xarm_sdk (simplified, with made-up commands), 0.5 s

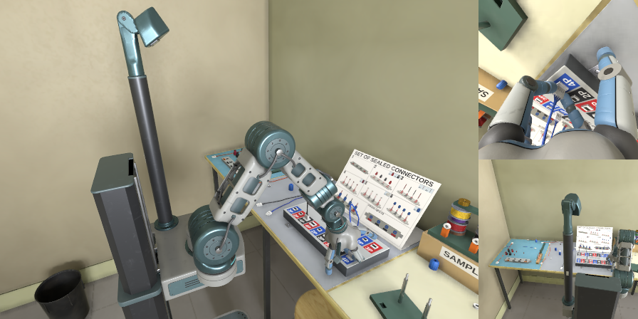R 507 -175 63, 47 1 -88, 2 100 3, 15, tips 0 -16 155, 98 0 156, 0 18 156, -98 0 155. Base. Camera -63 -686 731, 31 86 -40, 93 -36 -5
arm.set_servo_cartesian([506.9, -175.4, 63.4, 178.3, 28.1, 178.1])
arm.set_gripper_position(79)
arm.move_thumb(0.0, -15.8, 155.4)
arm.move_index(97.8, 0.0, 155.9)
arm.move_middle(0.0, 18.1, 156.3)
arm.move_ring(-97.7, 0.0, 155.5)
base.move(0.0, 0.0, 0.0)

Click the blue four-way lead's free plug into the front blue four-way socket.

arm.set_servo_cartesian([506.1, -176.4, 61.5, 178.4, 28.0, 178.1])
arm.set_gripper_position(101)
arm.move_thumb(0.0, -17.3, 155.4)
arm.move_index(98.0, 0.0, 155.6)
arm.move_middle(0.0, 20.6, 156.0)
arm.move_ring(-97.9, 0.0, 155.6)
base.move(-0.1, 0.0, 0.0)
